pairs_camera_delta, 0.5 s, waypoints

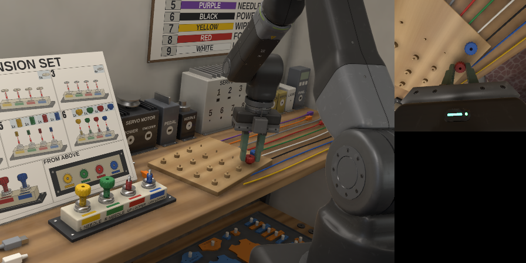R 133 61 1202, -11 93 34, 98 6 17, 27. Base. Camera 492, 11 -93 -34

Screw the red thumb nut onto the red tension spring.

position x=-13 y=-59 z=-44 rotation rx=+0.3 ry=-1.8 rz=-0.6 grip=-14 | base forward=+0 left=+0 turn_left=+0.0
